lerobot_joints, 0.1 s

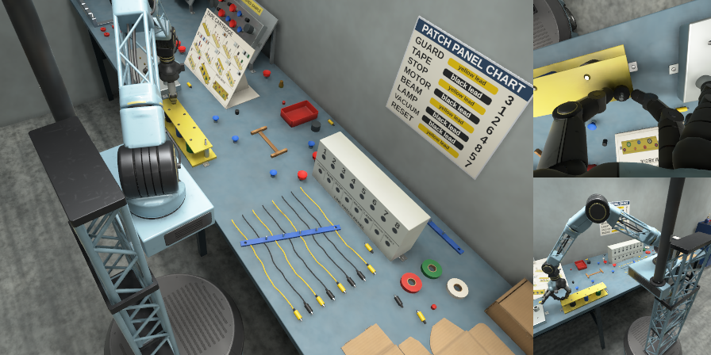R joints -67 54 -8 88 9 39 -15, 409 659 103, 0 -1 -100, 34 94 -1, 30, tips 0 -27 176, 30 125 157, 0 26 178, -30 125 157. Torso joints 673. Base. Camera -128 -698 1228, 41 51 -76, 82 -57 6
{"j1.pos": -67.4, "j2.pos": 53.9, "j3.pos": -7.7, "j4.pos": 88.0, "j5.pos": 9.4, "j6.pos": 39.2, "j7.pos": -15.0, "grip.pos": 19, "thumb_x.pos": 0.0, "thumb_y.pos": -27.3, "thumb_z.pos": 176.2, "index_x.pos": 30.3, "index_y.pos": 124.6, "index_z.pos": 156.8, "middle_x.pos": 0.0, "middle_y.pos": 25.7, "middle_z.pos": 178.3, "ring_x.pos": -30.3, "ring_y.pos": 124.6, "ring_z.pos": 156.9, "t1.pos": 672.7, "forward.pos": 0.0, "left.pos": 0.0, "turn_left.pos": 0.0}

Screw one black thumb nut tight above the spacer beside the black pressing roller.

{"j1.pos": -67.4, "j2.pos": 54.0, "j3.pos": -7.7, "j4.pos": 88.0, "j5.pos": 9.4, "j6.pos": 39.2, "j7.pos": -14.9, "grip.pos": 6, "thumb_x.pos": 0.0, "thumb_y.pos": -12.2, "thumb_z.pos": 171.2, "index_x.pos": 30.3, "index_y.pos": 117.6, "index_z.pos": 162.8, "middle_x.pos": 0.0, "middle_y.pos": 1.7, "middle_z.pos": 169.3, "ring_x.pos": -30.3, "ring_y.pos": 117.7, "ring_z.pos": 162.9, "t1.pos": 672.7, "forward.pos": 0.0, "left.pos": 0.0, "turn_left.pos": 0.0}
